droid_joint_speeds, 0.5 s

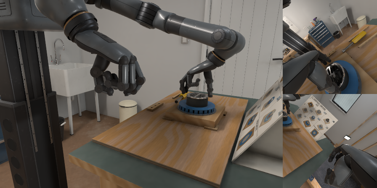R joints 81 86 -99 123 -131 41 -112, 481 -203 205, 1 0 -100, 99 16 1, 9, tips 17 29 107, 25 64 109, 6 44 75, -13 40 67. L joints 61 27 -63 44 83 -111 -160, 573 242 116, -1 1 -100, 99 -13 -1, 85, tips 17 3 125, 28 -98 126, 6 -100 125, -13 -40 64. Torso joints 857. Base. Camera 690 -535 319, -41 87 -27, 91 42 0

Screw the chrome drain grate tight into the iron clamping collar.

[0.00, 0.00, 0.00, 0.01, -0.01, 0.01, 0.01, 0.91, 0.000, 0.000, 0.000, 0.000, 0.000, 0.000, 0.000, 0.000, 0.000, 0.000, 0.000, 0.000, -0.05, 0.04, 0.28, -0.12, 0.17, 0.10, 0.59, 0.01, 0.000, 0.001, 0.001, 0.001, -0.001, 0.002, 0.000, 0.000, 0.000, 0.000, 0.000, 0.000, 0.001, 0.000, 0.000, 0.000]
